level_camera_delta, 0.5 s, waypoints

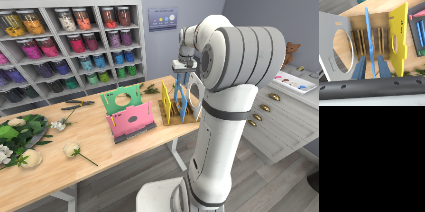R 123 357 566, 0 100 0, -99 0 -13, 26. Camera 580, 0 69 73, 100 0 0

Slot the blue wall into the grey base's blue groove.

R501545503500498500500
